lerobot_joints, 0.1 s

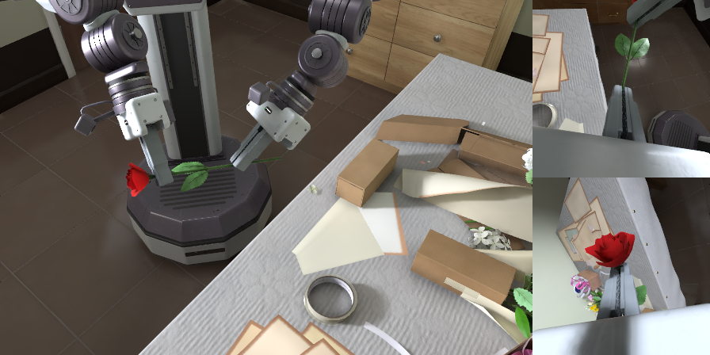R joints 103 12 -99 74 -59 -14 35, 722 0 197, 60 20 -77, -68 -38 -63, 2. L joints 90 39 -88 76 -48 23 -117, 674 109 176, 29 -70 -65, -94 -32 -7, 2. Torso joints 587. Camera 1222 85 704, -70 10 -71, 15 99 -1
{"right_j1.pos": 102.8, "right_j2.pos": 11.8, "right_j3.pos": -98.5, "right_j4.pos": 74.1, "right_j5.pos": -59.1, "right_j6.pos": -13.8, "right_j7.pos": 34.6, "right_grip.pos": 2, "left_j1.pos": 90.5, "left_j2.pos": 38.9, "left_j3.pos": -87.6, "left_j4.pos": 75.8, "left_j5.pos": -47.9, "left_j6.pos": 22.5, "left_j7.pos": -117.1, "left_grip.pos": 2, "t1.pos": 586.6}

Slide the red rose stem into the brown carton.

{"right_j1.pos": 102.8, "right_j2.pos": 11.8, "right_j3.pos": -98.5, "right_j4.pos": 74.2, "right_j5.pos": -59.2, "right_j6.pos": -13.7, "right_j7.pos": 34.5, "right_grip.pos": 0, "left_j1.pos": 90.5, "left_j2.pos": 38.8, "left_j3.pos": -87.6, "left_j4.pos": 75.6, "left_j5.pos": -47.9, "left_j6.pos": 22.6, "left_j7.pos": -117.1, "left_grip.pos": 25, "t1.pos": 586.6}
